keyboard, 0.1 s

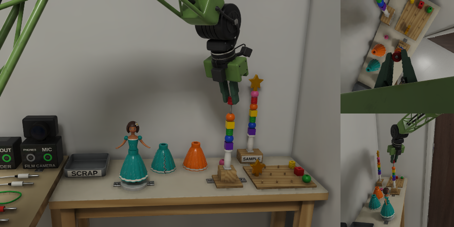R 181 222 901, 25 93 26, 72 0 -69, 20. Base. Camera 465, 0 27 96, 100 -1 0

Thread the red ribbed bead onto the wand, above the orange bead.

> f8 x4
